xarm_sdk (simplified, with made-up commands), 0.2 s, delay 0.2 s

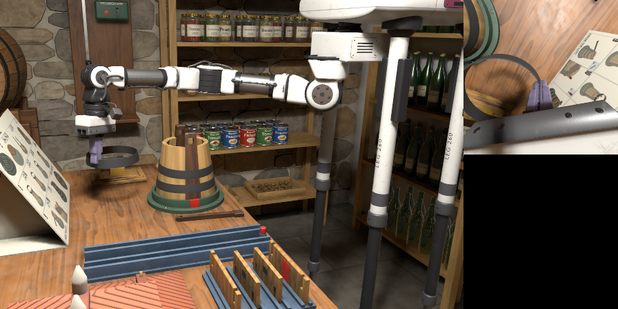R 912 -58 152, 8 10 -99, 67 73 13, 1. Base. Camera 935 1109 502, -33 -90 -29, -94 33 2
arm.set_servo_cartesian([912.3, -58.2, 152.5, 172.6, -0.3, 137.2])
arm.set_gripper_position(9)
base.move(0.0, 0.0, 0.0)

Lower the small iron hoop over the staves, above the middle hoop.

arm.set_servo_cartesian([843.8, -62.7, 239.8, 173.0, -0.3, 119.3])
arm.set_gripper_position(0)
base.move(0.1, 0.1, 0.0)
